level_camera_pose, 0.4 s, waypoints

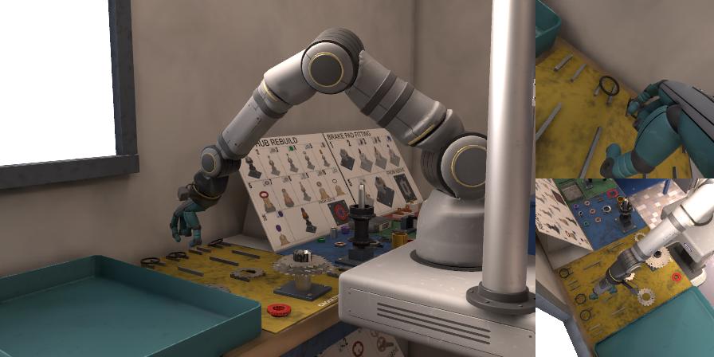R -180 288 1104, -6 100 -5, -62 1 78, 29, tips 13 11 91, 13 68 91, 5 37 62. Camera 1147, 0 13 99, 100 1 0
R455572526494600495438501578029t500500500i500500500m500500500

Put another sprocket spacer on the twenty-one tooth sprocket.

R434579538490599498482500598030t500499500
